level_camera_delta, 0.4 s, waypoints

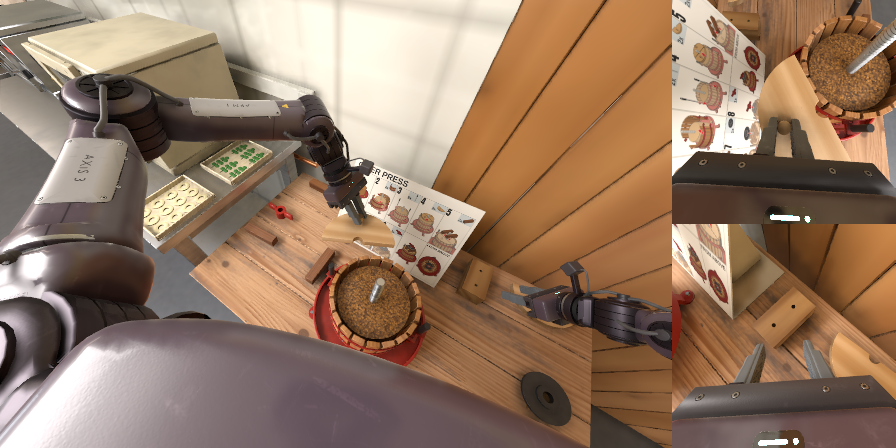R 491 609 202, -14 84 52, 97 0 26, 50. L 64 487 369, 42 85 -31, -60 1 -80, 17. Base. Camera 1477, 0 81 58, 100 0 0

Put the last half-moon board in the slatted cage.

R631552447508522501500 L573500392499549501483 B500500500
